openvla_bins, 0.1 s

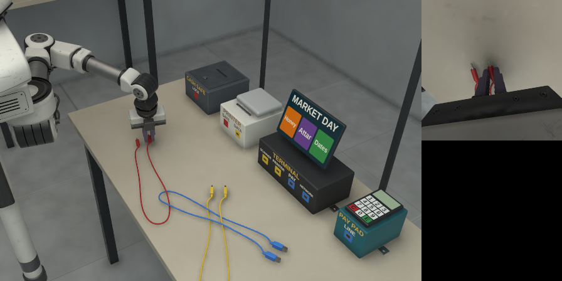R -205 -11 1618, -3 67 74, 97 -16 18, 11. Base. Camera 1006, 0 -79 -61

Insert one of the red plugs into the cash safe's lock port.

133 115 126 128 139 137 1 128 128 128
